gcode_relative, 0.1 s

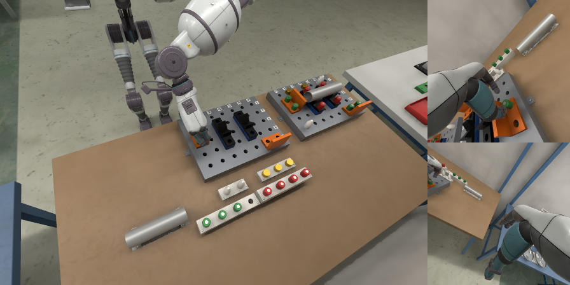R 542 -404 316, 0 0 -100, 100 0 0, 119, tips 21 -14 152, 30 130 154, 6 130 155. L 823 103 107, 3 27 -96, -100 -7 -5, 24, tips 21 -27 153, 22 -88 155, 9 -55 92. Base. Camera 1169 -41 674, -45 27 -85, 38 92 9

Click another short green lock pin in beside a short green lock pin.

T2 G91 G1 X17.6 Y-5.3 Z5.5 A0.6 B0.0 C-1.1 S23.2
